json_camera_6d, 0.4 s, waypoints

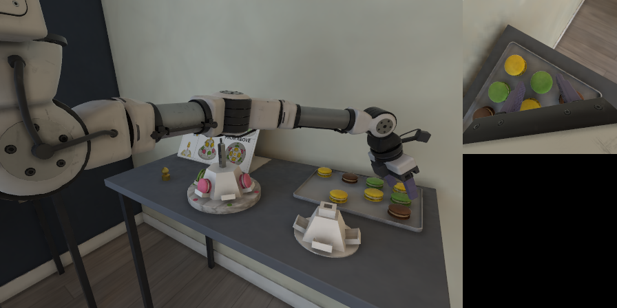R 474 95 649, 53 77 35, 12 34 -93, 62. Base. Camera 1225, -5 -94 -32
{"arm": {"position": [0.474, 0.095, 0.649], "rotation": [0.839, -0.537, -0.091, 0.115, 0.338, -0.934], "gripper": 0.062}, "base": [0.000, 0.000, 0.000]}

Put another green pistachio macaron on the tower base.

{"arm": {"position": [0.481, 0.126, 0.660], "rotation": [0.838, -0.539, -0.091, 0.116, 0.338, -0.934], "gripper": 0.062}, "base": [0.000, 0.000, 0.000]}
